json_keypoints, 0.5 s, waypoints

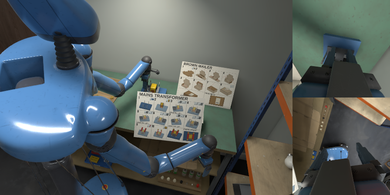R 590 -242 891, 0 0 -100, 0 -100 0, 94. L 557 499 939, 0 0 -100, 58 81 0, 38. Base. Camera 34 -693 1936, 31 69 -65, 93 -38 4
{"right": {"points": [590.3, -242.1, 1011.2, 590.2, -185.0, 891.2, 590.2, -299.0, 891.2]}, "left": {"points": [556.9, 498.3, 1059.4, 573.4, 522.0, 939.5, 539.8, 475.2, 939.4]}, "base": [0.0, 0.0, 0.000]}

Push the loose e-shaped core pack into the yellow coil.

{"right": {"points": [590.2, -241.7, 1011.4, 590.1, -184.8, 891.3, 590.1, -298.8, 891.4]}, "left": {"points": [542.2, 508.6, 1034.7, 558.3, 532.3, 914.7, 524.6, 485.5, 914.8]}}
